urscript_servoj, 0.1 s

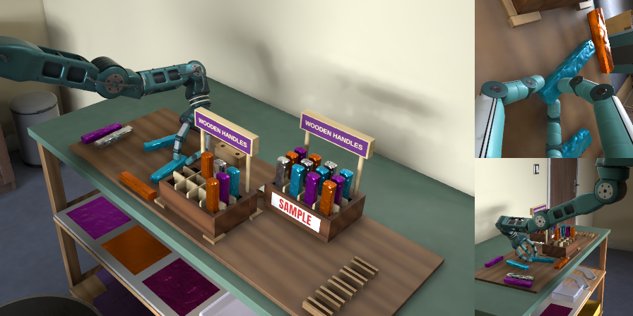R joints 8 56 29 -39 -93 -152, 513 -166 36, -69 -13 -72, -51 78 35, 24, tips 0 -23 152, 13 7 151, -20 12 152. Torso joints 607. Base. Camera -261 -1127 834, 61 58 -55, 70 -71 2
servoj([0.1436, 0.9800, 0.5132, -0.6762, -1.6193, -2.6526])
rq_move(213)
set_thumb([0.000, -0.023, 0.152])
set_index([0.013, 0.007, 0.151])
set_middle([-0.020, 0.012, 0.152])
set_torso([0.607])
set_base([0.000, 0.000, 0.0000])

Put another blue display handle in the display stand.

servoj([0.1449, 0.9696, 0.5360, -0.6733, -1.6240, -2.6568])
rq_move(239)
set_thumb([0.000, -0.009, 0.146])
set_index([-0.003, -0.001, 0.143])
set_middle([-0.001, 0.001, 0.142])
set_base([0.000, 0.000, -0.0003])
